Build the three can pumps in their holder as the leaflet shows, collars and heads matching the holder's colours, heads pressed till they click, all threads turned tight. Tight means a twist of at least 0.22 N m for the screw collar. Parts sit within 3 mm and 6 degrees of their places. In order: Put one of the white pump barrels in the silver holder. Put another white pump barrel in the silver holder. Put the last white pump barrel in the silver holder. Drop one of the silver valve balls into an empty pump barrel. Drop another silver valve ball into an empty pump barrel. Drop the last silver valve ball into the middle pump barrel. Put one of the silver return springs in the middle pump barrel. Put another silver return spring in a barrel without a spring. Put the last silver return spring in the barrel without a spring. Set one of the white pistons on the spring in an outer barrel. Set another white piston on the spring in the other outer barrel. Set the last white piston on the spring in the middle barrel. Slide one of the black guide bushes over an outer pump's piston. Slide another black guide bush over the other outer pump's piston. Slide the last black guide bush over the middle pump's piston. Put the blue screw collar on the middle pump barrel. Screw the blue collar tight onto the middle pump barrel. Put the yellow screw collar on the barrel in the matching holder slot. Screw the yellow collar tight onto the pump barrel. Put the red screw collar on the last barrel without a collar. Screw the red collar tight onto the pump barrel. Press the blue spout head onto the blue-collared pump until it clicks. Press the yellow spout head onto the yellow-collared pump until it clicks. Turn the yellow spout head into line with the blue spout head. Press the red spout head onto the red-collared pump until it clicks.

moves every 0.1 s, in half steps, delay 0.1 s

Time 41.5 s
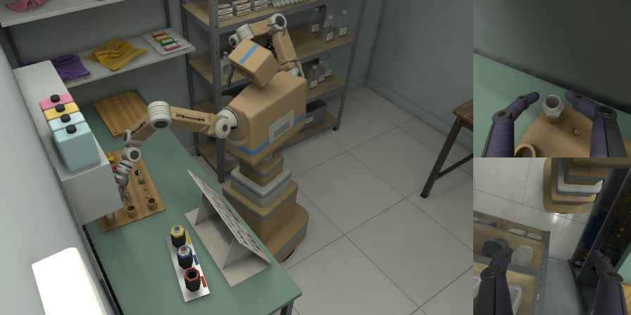C543 R498792725500600500431500427126t500426646i500574647e549722746 L357820525459553426413500549042t500530646i500471647e418740573

L503522500t500495500i500505500
L503508500t500495500i500505500
Lt500496500i500505500
Lt500496500i500505500
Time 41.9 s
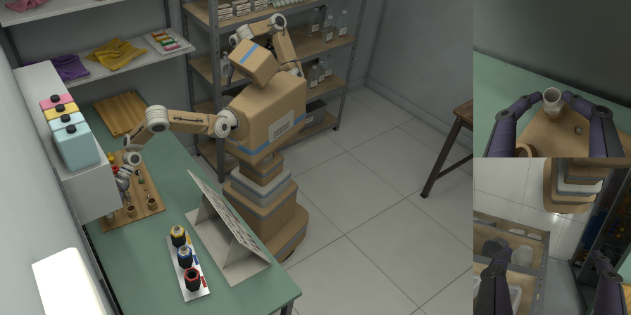C543 R498792725500600500431500427126t500426646i500574647e549722746 L357826525459553426413501549029t500523646i500477647e416743572

Lt500498499i500504499
Lt500492497i500513495
Lt500486494i500521491
L503486500t500484494i500523490
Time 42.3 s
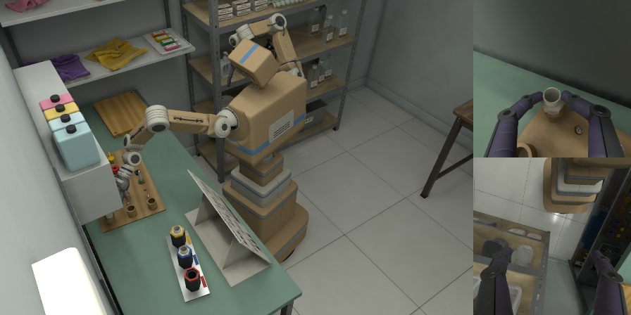C543 R498792725500600500431500427126t500426646i500574647e549722746 L357826525459553426413501549025t500521646i500479646e416743572

L503470500500500503500
L503450500
L503430500
L513428493501498498500
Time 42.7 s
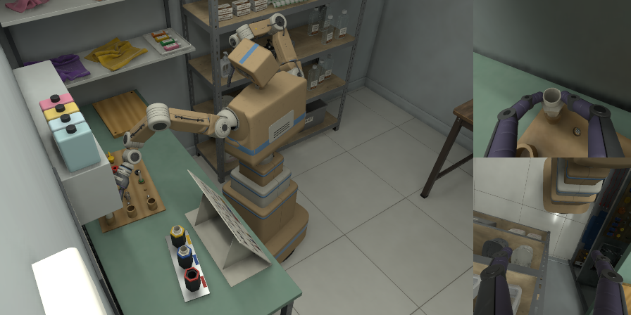C543 R498792725500600500431500427126t500426646i500574647e549722746 L357821525458552426413500549023t500520645i500480646e418740572

L530448478504492498500
L551468459506486499500
L571480441507480498500
L584484431508476496500
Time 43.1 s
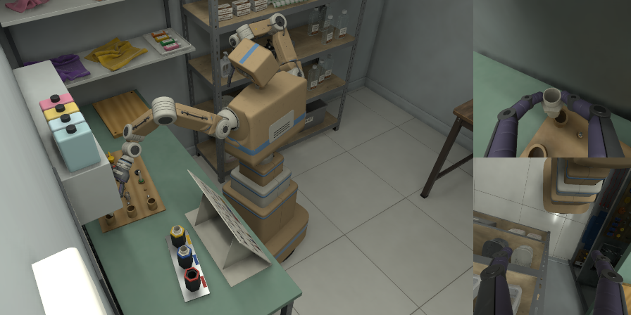C543 R498792725500600500431500427126t500426646i500574647e549722746 L362810521462555425410499545023t500520645i500480646e426732570

L588484430507474498500
L589484431507474498500
L589486431507474498500
L590484426504474498500
